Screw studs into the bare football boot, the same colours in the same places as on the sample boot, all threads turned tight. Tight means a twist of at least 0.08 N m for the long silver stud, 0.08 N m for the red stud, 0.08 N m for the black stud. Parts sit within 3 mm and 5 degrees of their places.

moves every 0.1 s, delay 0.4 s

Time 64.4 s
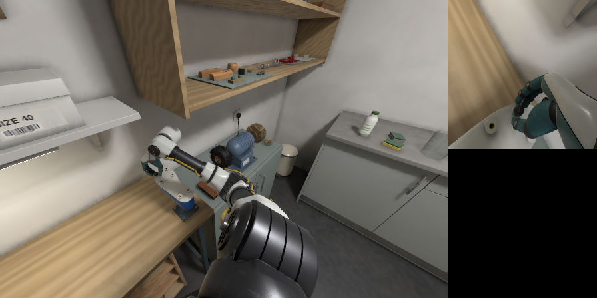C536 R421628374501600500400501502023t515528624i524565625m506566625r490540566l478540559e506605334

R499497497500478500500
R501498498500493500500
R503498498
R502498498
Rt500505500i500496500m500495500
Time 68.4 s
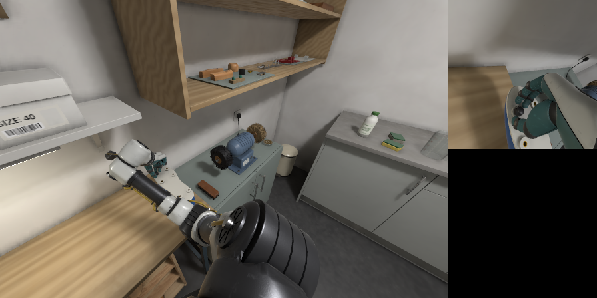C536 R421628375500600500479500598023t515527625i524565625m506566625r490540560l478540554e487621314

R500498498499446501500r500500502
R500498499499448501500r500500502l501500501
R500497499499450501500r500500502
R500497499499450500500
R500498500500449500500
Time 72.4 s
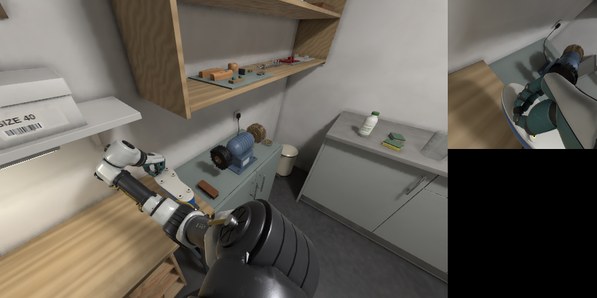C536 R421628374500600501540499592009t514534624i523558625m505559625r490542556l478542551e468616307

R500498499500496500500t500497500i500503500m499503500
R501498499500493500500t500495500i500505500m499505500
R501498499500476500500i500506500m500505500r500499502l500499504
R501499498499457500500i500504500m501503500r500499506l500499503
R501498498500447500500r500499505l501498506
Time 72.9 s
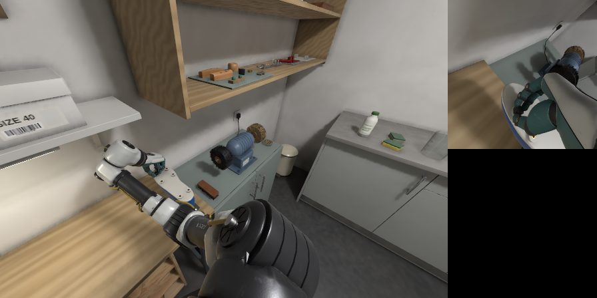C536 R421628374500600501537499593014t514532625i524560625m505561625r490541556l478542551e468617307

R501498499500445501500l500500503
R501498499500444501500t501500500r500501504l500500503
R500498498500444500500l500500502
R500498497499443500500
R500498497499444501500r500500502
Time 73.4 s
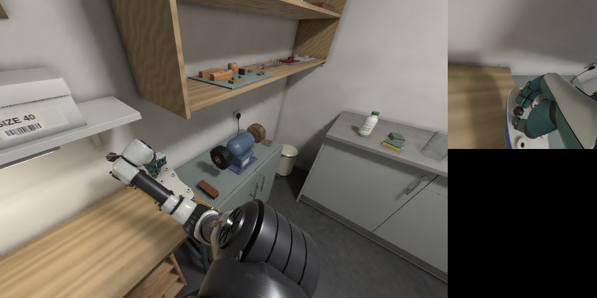C536 R421628375500600500469500595023t514528624i524565625m506565625r490540562l479540556e486622314

R500498498499447501500l500500501
R500498499499449501500r500499501
R500497500499450501500
R500497500499449501500l501499501
R500498499499449500500
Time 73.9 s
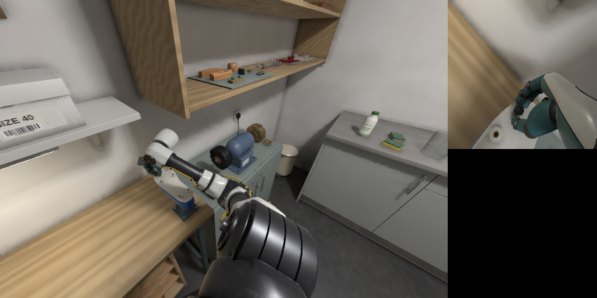C536 R421629374501600500404501528023t515528624i524565625m506565625r490541566l478540559e508609331

R499498499499448500500
R499498497499458500500
R500497497500478500500
hold
hold
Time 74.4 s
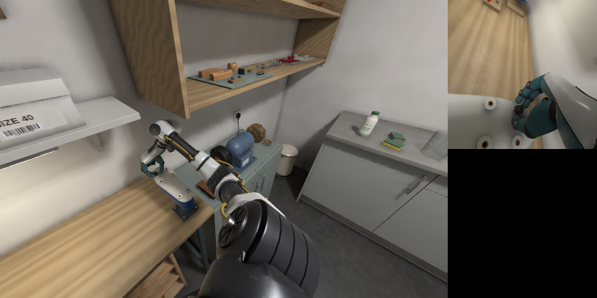C536 R421629374500600500418500442023t515528624i524565625m506565625r490540566l479539560e491600335

R502498498500500500500
hold
Rt500505500i500496500m500495500
R499498498500501500500
R500498498500503500500t500505500i500496500m500495500
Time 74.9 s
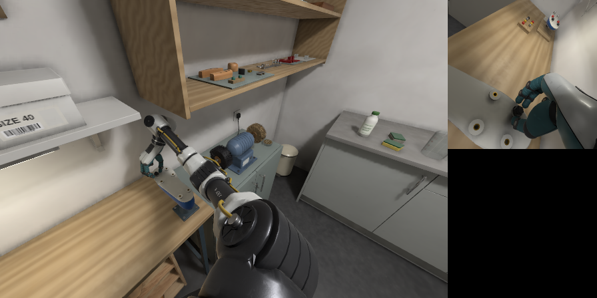C536 R421628374500600500431500427023t515528624i524565625m506565625r490540566l479539560e485597335

R501498498500503500500t500501500i500496500m500495500
R501498499500503500500i500496500m500495500
R501498498500503500500i500496500m500495500
R501498498501506500500t500503499i500499500m500499499
R501499499501516500500t501511497i499497499m500496498r500500499l500500499
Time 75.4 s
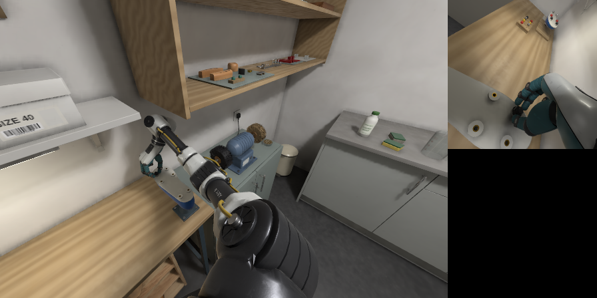C536 R421628374500600499429500429014t515531625i524561625m506559625r490540566l479539560e485597335

R501499499500526500500t502520494i499494497m500493496r500500497l500500497
R501498498500531500500t503523492i498491497m500490495l501500497
R501498498500532500500i498492497m499488494r500500497
R501498498500532501500t506522492i498492497m499486493r500500497l501501497
R500498498500533501500r500500497
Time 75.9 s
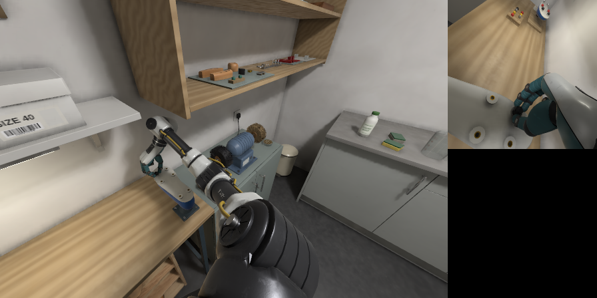C536 R421628374500600500416500446011t514533624i524558625m506558626r490540565l479539559e493601336

R500498498500532500500t508521493i499491497r500500497l500500498
R500498498500532500500i499492497r500500497l500500498
R500498498501532500500t511521493l500500498
R500498498501533500500
R500498499500533499500t513522492i498494498m497485493r499501498l500501498
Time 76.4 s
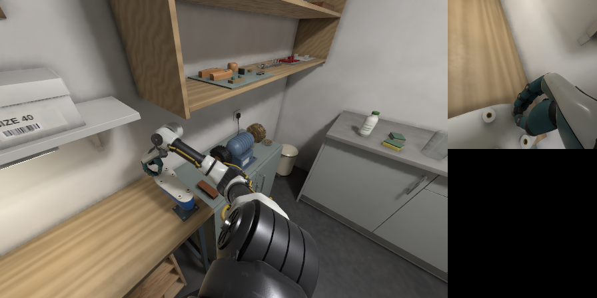C536 R421628374500600499400500500009t510534624i524557625m508559626r491540560l479540554e508605334

R500498499500533499500
R500498499500533499500
R500498499500530500500t512521492r500502499l500501499
R500498500500520500500
hold
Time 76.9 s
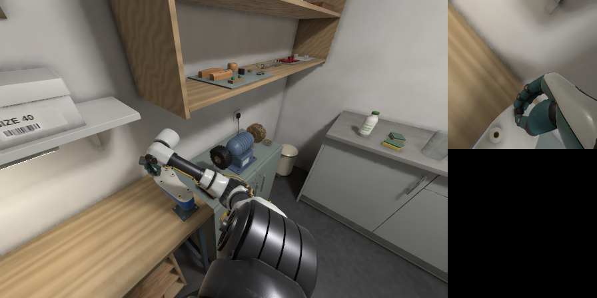C536 R421628374499600500416500554007t511535624i524555624m505559626r490540557l479540552e506614327

Rt515521492m501485492r500501499
hold
hold
Rt508511497i498497499m499492497
Rt499500500i499500500m499499500
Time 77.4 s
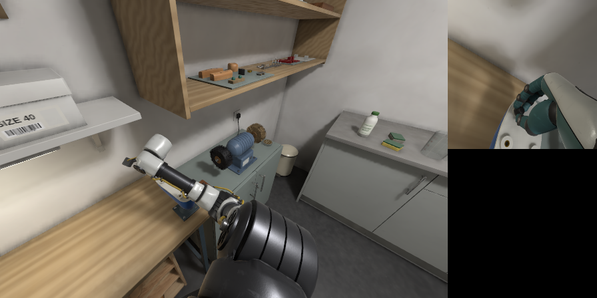C536 R421628374499600500434499575007t510535624i524554624m505559626r490542556l478541551e500619322

Rt499498500i500502500m499502500
Rt500496500i500504500m499504500
Rt502494500i501509500m500507499r500499502l500499501
Rt504494500i501510501m501506499r500499503l500499503
Rt504497500i499508500m501503499r500498507l501498506
Ri499503501m501500500l500500504
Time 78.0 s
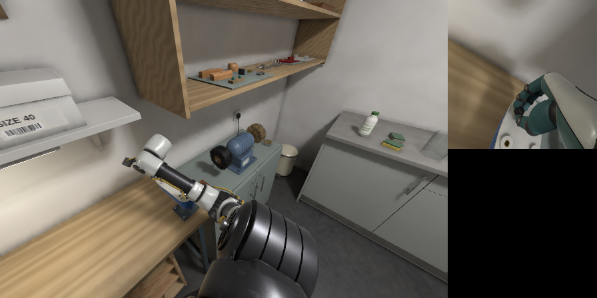C536 R421628374499600500435499576010t509533624i524555624m505560626r490543556l478541551e499619322

R500491497t502501500i499500500r500499503l500499502
R500480498r500500502l500500502
R500477499500489500500t501501501m500499500r500500502
R500486499500469499500
R500494497503460501500r500500502l500500502
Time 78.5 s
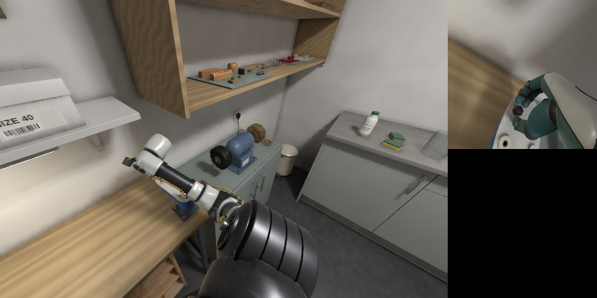C536 R421628374499600500435500576024t514528624i524566625m506566625r490540562l478540556e499618322

R498495490508472506500r500500502
R495493482512486511500
R493492478514494514500l501500501
R493493478515495514500
R493493479515495513500
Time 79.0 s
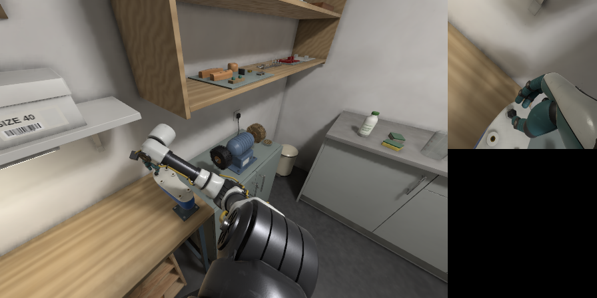C536 R421622374499600502411498545022t515529625i524565625m506565625r490540565l478539558e509610331

R492494477514494513500
R490494473514493513500
R486495467512491512500
R480496458509489508500
R476499452505487505500
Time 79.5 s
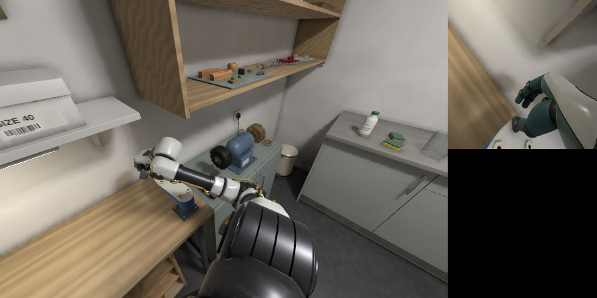C536 R416618365475593526410467530022t515529625i524565625m506565625r490540566l479539560e521615325

R473502448503486502500
R473506448501486500500
R474509449501486499500
R478510457500487499500
R488506476
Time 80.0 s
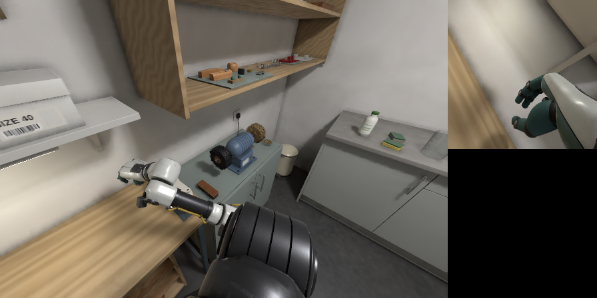C536 R406617346455583534414450507022t515529625i524565625m506565625r490540566l479539560e510631304

R497501492500497500500
hold
hold
hold
B502501506
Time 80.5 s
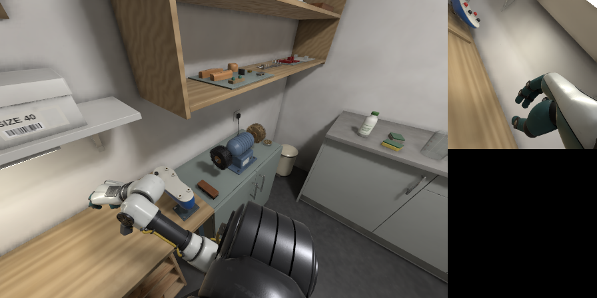C536 R397621327451583526413451491022t515529625i524565625m506565625r490540566l479539560e498637287

B505504518
B508508534
B511512548
B514515560
B516518569
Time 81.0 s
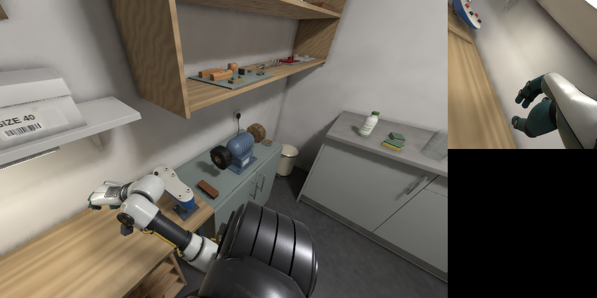C536 R396620327450583526413451490022t515529625i524565625m506565625r490540566l479539560e496637287

B517519574
B518519574
B517518572
B515516567
B512513556
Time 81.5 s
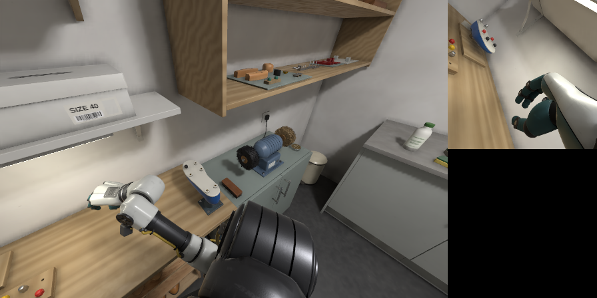C536 R396621327450583526413451490022t515529625i524565625m506565625r490540566l479539560e495637286

B510510543
B507507527
B503503512
hold
hold
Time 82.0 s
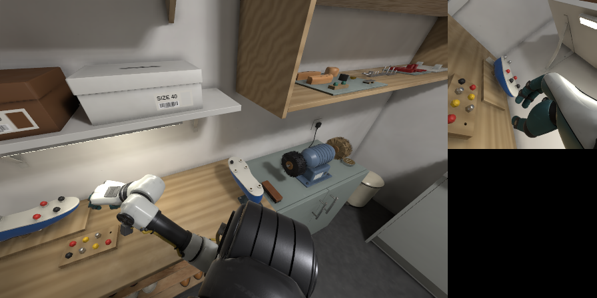C536 R397621327451583526413451490022t515529625i524565625m506565625r490540566l479539560e498637287

hold
hold
hold
R488509494497500494500
R478518490494500488500
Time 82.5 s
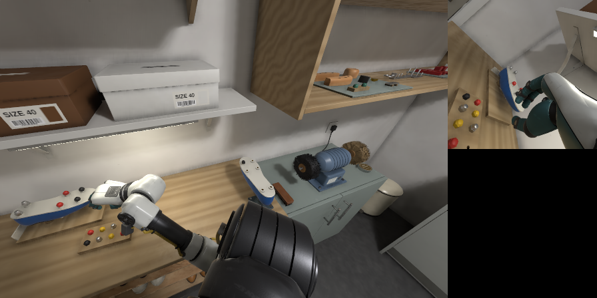C536 R397621327450583526413451490022t515529625i524565625m506565625r490540566l479539560e498637287

R472523487493500485500
R472524486493500485500
R472524486492500485500
R473523487492500485500
R474523487493500486500
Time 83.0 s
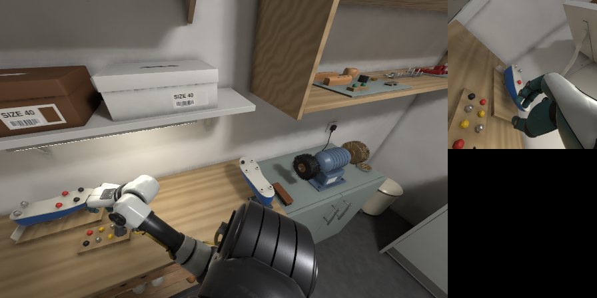C536 R391626325459589521409460492022t515529625i524565625m506565625r490540566l479539560e486635281

R473524486493500485500
R473524486493500485500
R474521487493500486500
R484513492496500492500
hold
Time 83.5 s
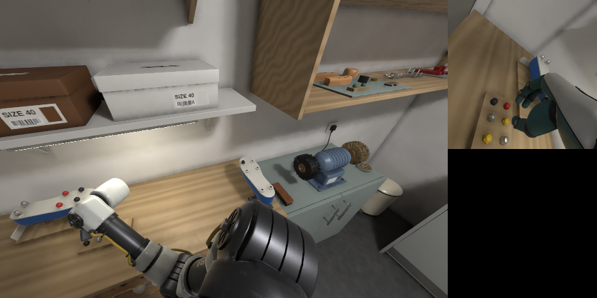C536 R378640318484598508401484496022t515529625i524565625m506565625r490540566l479539560e467627277

hold
hold
hold
R501505496500502500500
R501510494500504500500
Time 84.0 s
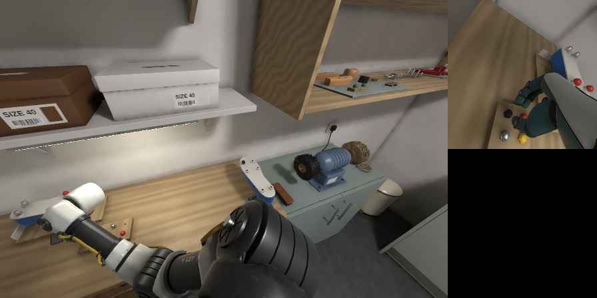C536 R371648314500600500400500497022t515529625i524565625m506565625r490540566l479539560e459622278

R502513494
R501512497
R501511498
R501511499
R501506499
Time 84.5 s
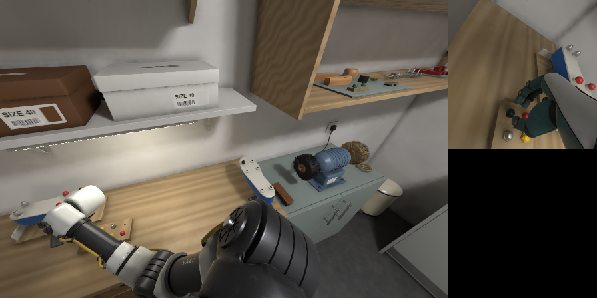C536 R371650313500600500400500500022t515529625i524565625m506565625r490540566l479539560e460623275

hold
hold
Rt500506500i500496501m500495500
hold
Rt500506500i500495500m500495500
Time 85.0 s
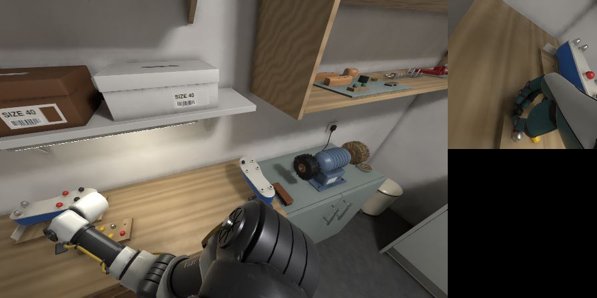C536 R371655313500600500400500500021t515529625i524565625m506565625r490540566l479539560e461624275

Rt500507500i500493500m500495500
Rt500503499i500493499m500494499
Rt500505498i499498499m500499499
Rt501510496i498498498m500498498r500500499l500500499
Rt501515495i498497498m500497498r500500497l500500497
Rt502515496i499494498m500495498
